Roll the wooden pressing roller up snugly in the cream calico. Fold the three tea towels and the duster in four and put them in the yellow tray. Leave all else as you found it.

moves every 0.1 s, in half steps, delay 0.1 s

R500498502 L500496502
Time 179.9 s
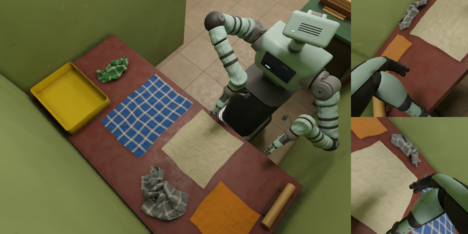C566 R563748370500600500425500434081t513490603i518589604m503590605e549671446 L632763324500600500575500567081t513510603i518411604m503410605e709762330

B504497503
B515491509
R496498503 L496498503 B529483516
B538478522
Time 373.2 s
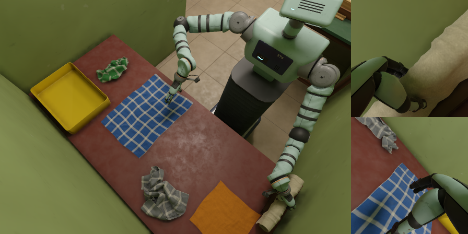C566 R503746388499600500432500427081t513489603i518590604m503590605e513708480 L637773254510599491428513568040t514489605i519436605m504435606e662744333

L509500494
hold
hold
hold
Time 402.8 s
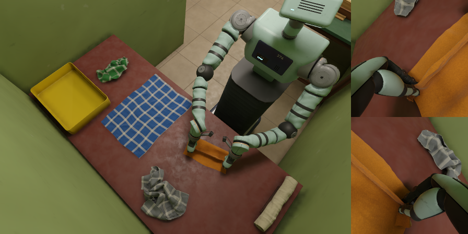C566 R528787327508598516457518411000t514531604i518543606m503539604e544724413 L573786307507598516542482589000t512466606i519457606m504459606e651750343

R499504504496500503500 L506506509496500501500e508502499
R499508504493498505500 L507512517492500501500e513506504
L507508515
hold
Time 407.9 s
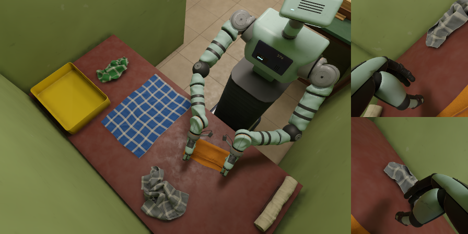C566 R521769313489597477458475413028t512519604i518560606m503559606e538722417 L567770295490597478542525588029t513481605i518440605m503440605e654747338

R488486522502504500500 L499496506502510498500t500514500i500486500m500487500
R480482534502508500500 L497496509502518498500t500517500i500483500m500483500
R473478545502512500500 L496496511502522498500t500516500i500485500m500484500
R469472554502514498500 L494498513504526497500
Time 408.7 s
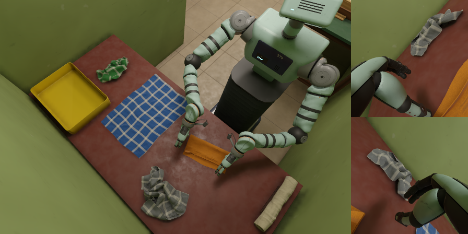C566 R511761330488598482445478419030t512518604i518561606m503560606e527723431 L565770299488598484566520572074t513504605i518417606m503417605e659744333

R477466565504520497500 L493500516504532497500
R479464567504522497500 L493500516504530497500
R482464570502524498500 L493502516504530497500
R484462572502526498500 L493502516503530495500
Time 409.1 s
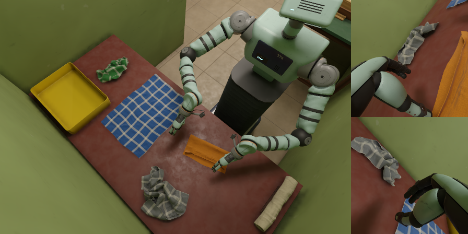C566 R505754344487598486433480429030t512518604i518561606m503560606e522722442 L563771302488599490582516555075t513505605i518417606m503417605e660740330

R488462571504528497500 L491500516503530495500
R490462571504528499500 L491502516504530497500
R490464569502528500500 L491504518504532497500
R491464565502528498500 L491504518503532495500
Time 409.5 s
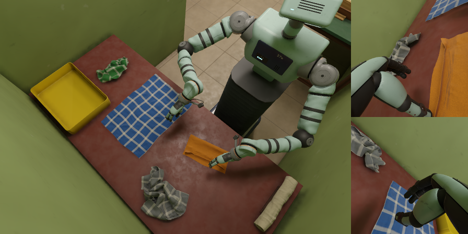C566 R501745362485598490418482446030t512518604i518561606m503560606e518722453 L560772306489599496594512532075t513505605i518417606m503417605e659736326

R491466563502528498500e492488522 L493506517503530495500
R490468559502528500500 L491506518501530496500
R493468552502528500500 L491508520501530496500
R494470548502528500500 L489508520501530496500
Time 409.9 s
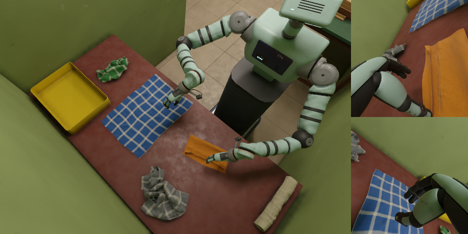C566 R499739374484598493409483462030t512518604i518561606m503560606e517720458 L558774309492600499599508511075t513505605i518417606m503417605e657733326

R494470546502528500500 L489508520499532496500
R492470546502528500500 L489510520499532496500
R490472544502528500500e488468510 L491512520499530496500
R486472545500528500500e479440520 L491512520497530496500
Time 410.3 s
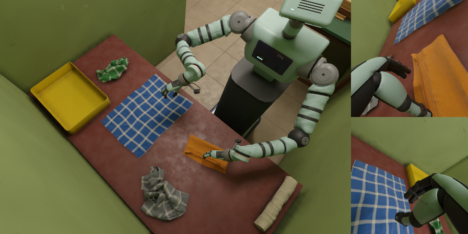C566 R497733384483599497403483482030t512518604i518561606m503560606e516718460 L555777313495600501599505487075t513505605i518417606m503417605e651732326

R482472546500528500500e478426526 L490512522497530496500
R481472544502526500500e484428523 L491512520497528496500
R484476537502522500500e489440518 L493508516499524496500
R491482528500516500500e494456513 L494506513499518496500
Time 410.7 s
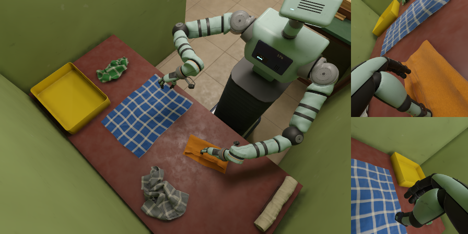C566 R493728394482598501402482502030t512518604i518561606m503560606e511704466 L553780317498600500594502465075t513505605i518417606m503417605e644731329

R495488519500510498500e497470509 L496504511500512498500
R500490510500506500500
R503494504500502500500
hold
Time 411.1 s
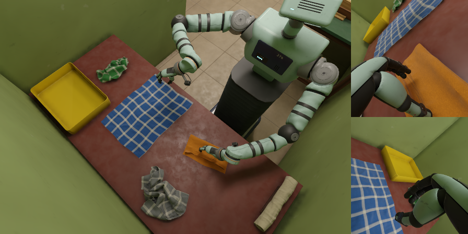C566 R490726399483598502402483511030t512518604i518561606m503560606e510696469 L552782320500600500590500456075t513505605i518417606m503417605e640730331

hold
hold
R504498499
L504496499
R504496499
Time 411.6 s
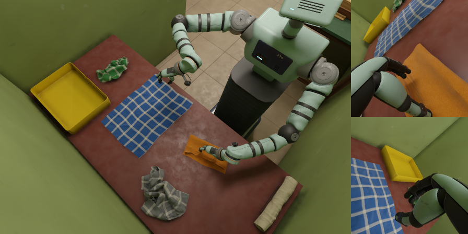C566 R491726399483599502402483511030t512518604i518561606m503560606e510696469 L552782320500600500590500456075t513505605i518417606m503417605e640730331

R504496499
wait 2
L502500502
L502504500498500500500
L502510500
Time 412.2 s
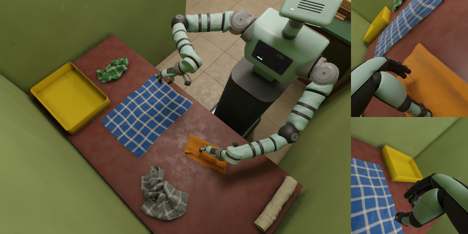C566 R491726398483599502402483511030t512518604i518561606m503560606e510696469 L552783319500600500590500456075t513505605i518417606m503417605e640731331

L502514498
L499516494
L497514492
L496512489
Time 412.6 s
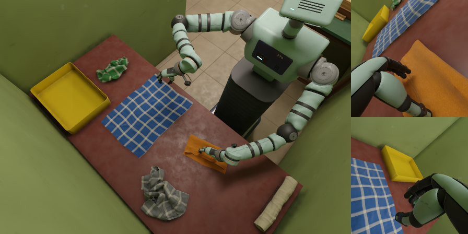C566 R491726398483599502402483511030t512518604i518561606m503560606e510696469 L551786318500600500590500456075t513505605i518417606m503417605e638731332

L495508485
L493504481
L493504481
L493500483
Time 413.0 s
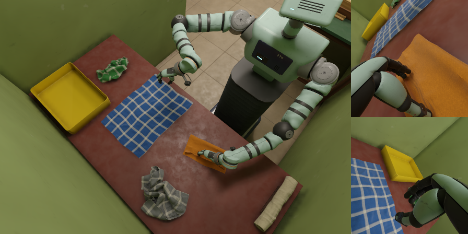C566 R491726398483599502402483511030t512518604i518561606m503560606e510696469 L550789315500600500590500456075t513505605i518417606m503417605e633729334

L496498487
L498498490
L501496494
hold
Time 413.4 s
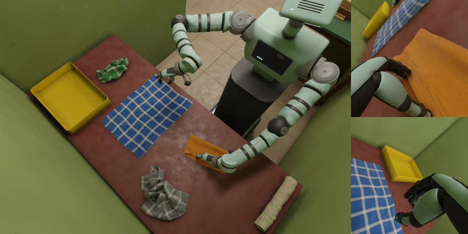C566 R491726398483599502402483511030t512518604i518561606m503560606e510696469 L547790311500600500590500456075t513505605i518417606m503417605e624723338

L504496501
R504496499
hold
hold
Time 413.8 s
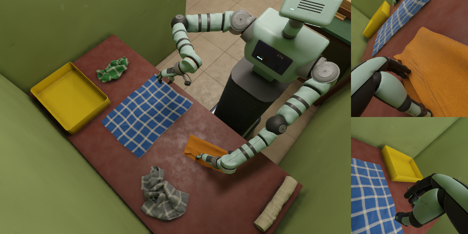C566 R491726398483599502402483511030t512518604i518561606m503560606e510696469 L547790310500600500590500456075t513505605i518417606m503417605e623722338

hold
L507490503t500495500i500505500m500506500
L507484503t500490500i500511500m500511500
L507476505t500490500i500511500m500512500
L510472508t500490499i500509499m500505500
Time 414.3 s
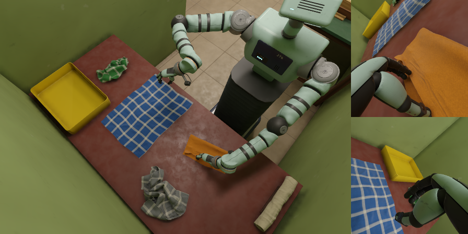C566 R491726398483599502402483511030t512518604i518561606m503560606e510696469 L547789311500600499590500456065t513500605i518422606m503422605e625723337

L516478520t500497500i500504500m500505500
L519488529t500497500i500503500
L518492533t500494500i500505500
L518496533t501479497i499514498m500507499
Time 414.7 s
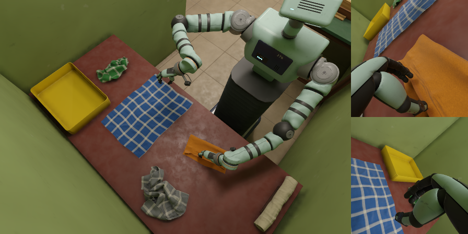C566 R491726398483599502402483511030t512518604i518561606m503560606e510696469 L550785314500600499590499456049t513492605i518430605m503430605e634728333

L515504528t500498500i500501500m500501500
L512510520t500505500i500496500m500499500
L508510513t499510501
L505508505i500496500
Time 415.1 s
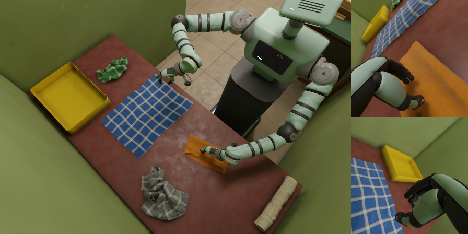C566 R491726398483599502402483511030t512518604i518561606m503560606e510696468 L552786320500600499590500456038t513485604i518435605m503433605e640733332

L503504504
hold
hold
hold
R506498499500496500500t500495500i500505500m500505500 L506490499
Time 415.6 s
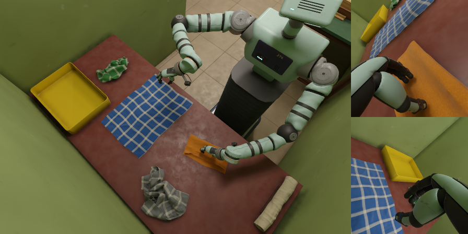C566 R491726398483599502402483511030t512518604i518561606m503560606e510696468 L552788321500600500590500456046t513490605i518431605m503432605e640733333

R510502496500490500500t500492500i500508500m500508500e500506502 L508482499502498500500e508492488
R515506493500482498500 L512472500502496500500e515490483
R519510491500476498500 L514464500500494500500
R523512490500472498500 L518460497500492502500
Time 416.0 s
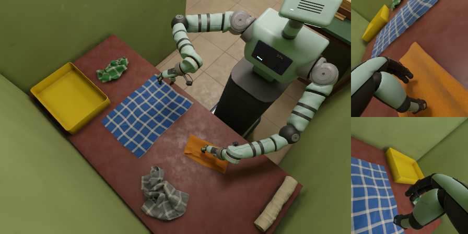C566 R492727397484599501401484503042t512512604i518567606m503567606e510697470 L554784321500600500591500458046t513490605i518431605m503432605e643732330

R526514487500468498500 L522458496500490502500
R526514485502468498500 L524458496500490500500
R526516485502468498500 L525460494502490500500
R527518483502468498500 L529462493502488500500
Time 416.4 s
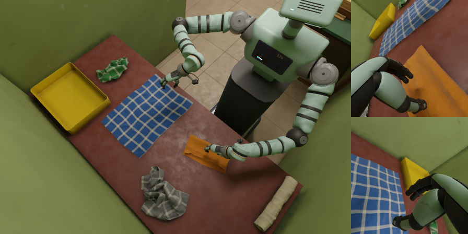C566 R497731394486599498403486480045t512511604i518569606m503568606e511703473 L558776320500600500593500464046t513490605i518431605m503432605e650730326

R527518483502468498500 L533462492500488500500
R529518483502468498500 L537464490500486500500
R529518483502468498500 L539464489500484500500
R529518483501468496500 L540464487502484500500
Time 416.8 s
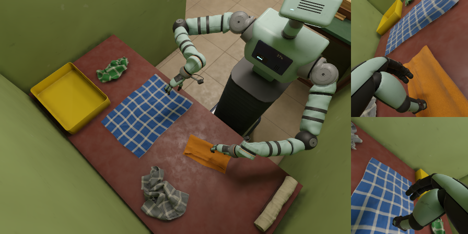C566 R503735390488599496411488457045t512511604i518569606m503568606e512708474 L565768318500600500596500474046t513490605i518431605m503432605e659728322

R531518482501468496500 L542466487502484500500
R531518482502468498500 L542468487500484500500
R529518483502468498500 L542468485500484500500
R531520480502468498500 L544468484500484498500
